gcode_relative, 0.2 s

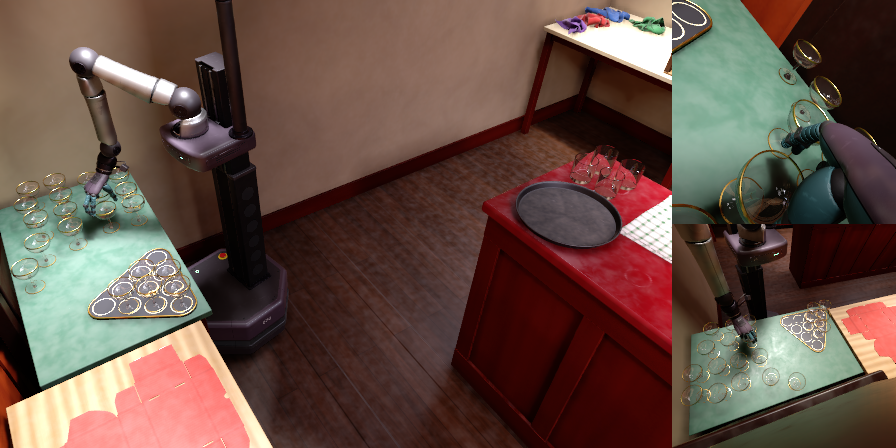R 384 -214 119, 0 0 -100, 98 19 0, 96, tips 15 -9 124, 24 102 125, 6 103 125, -10 40 66, -21 39 59. Base. Camera 893 1605 1483, -53 -53 -66, -71 70 0

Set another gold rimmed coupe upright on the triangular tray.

G91 G1 X0.2 Y-0.1 Z-7.9 A0.0 B0.0 C-0.2 S80.4
M100 (thumb) 0.0 2.2 0.2
M100 (index) 0.0 -4.4 -0.2
M100 (middle) 0.0 -3.8 0.0
